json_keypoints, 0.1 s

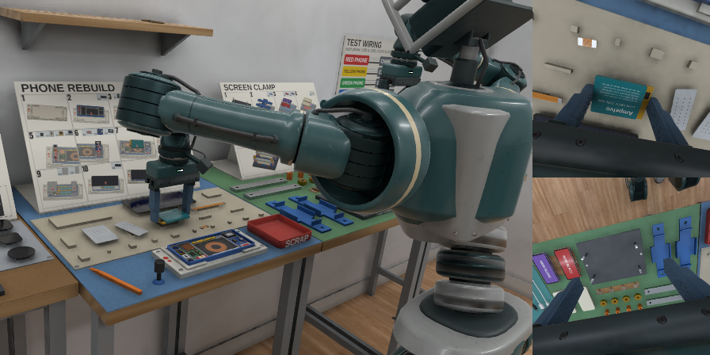R 312 -272 271, 0 0 -100, 0 100 0, 110. L 505 238 26, 0 1 -100, -4 100 1, 72. Base. Camera -346 793 460, 68 -67 -31, -67 -73 11
{"right": {"points": [312.3, -272.4, 390.6, 312.2, -337.3, 270.6, 312.3, -207.3, 270.6]}, "left": {"points": [505.2, 237.6, 146.3, 503.2, 284.5, 26.6, 507.3, 192.3, 26.0]}, "base": [0.0, 0.0, 0.000]}

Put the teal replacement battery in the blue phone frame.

{"right": {"points": [312.2, -272.3, 390.7, 312.1, -337.3, 270.7, 312.1, -207.3, 270.7]}, "left": {"points": [486.9, 236.7, 158.3, 484.8, 282.3, 38.6, 488.8, 192.6, 38.0]}, "base": [-0.1, 0.2, 0.000]}
